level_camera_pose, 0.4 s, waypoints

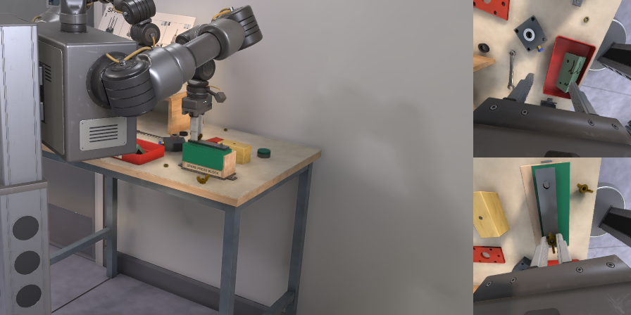R -86 541 1817, 1 100 0, -38 0 -93, 17. L -265 474 1959, 0 100 0, -51 0 -86, 70. Base. Camera 649, 2 32 95, 100 -7 0
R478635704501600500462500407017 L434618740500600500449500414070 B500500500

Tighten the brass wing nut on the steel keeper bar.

R478635704501600500410501457001 L434619740500600500449500414070
